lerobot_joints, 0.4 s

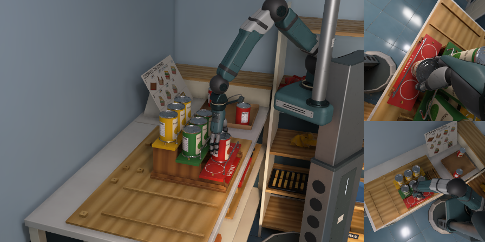R joints -70 40 108 33 -36, 215 404 163, 16 -58 -80, -21 77 -60, 88, tips 17 33 127, 24 134 107, 4 139 114. Torso joints 805. Base. Camera -896 1641 969, 68 -61 -41, -67 -75 1
{"j1.pos": -70.0, "j2.pos": 39.7, "j3.pos": 107.6, "j4.pos": 32.7, "j5.pos": -35.6, "grip.pos": 92, "thumb_x.pos": 17.1, "thumb_y.pos": 33.2, "thumb_z.pos": 126.6, "index_x.pos": 24.2, "index_y.pos": 133.6, "index_z.pos": 107.1, "middle_x.pos": 3.6, "middle_y.pos": 138.8, "middle_z.pos": 113.8, "t1.pos": 804.8, "forward.pos": 0.0, "left.pos": 0.0, "turn_left.pos": 0.0}

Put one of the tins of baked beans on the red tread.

{"j1.pos": -70.1, "j2.pos": 39.7, "j3.pos": 107.9, "j4.pos": 32.2, "j5.pos": -35.6, "grip.pos": 100, "thumb_x.pos": 21.1, "thumb_y.pos": -17.4, "thumb_z.pos": 120.7, "index_x.pos": 26.9, "index_y.pos": 142.6, "index_z.pos": 97.1, "middle_x.pos": 3.6, "middle_y.pos": 145.5, "middle_z.pos": 109.1, "t1.pos": 804.8, "forward.pos": 0.0, "left.pos": 0.0, "turn_left.pos": 0.0}
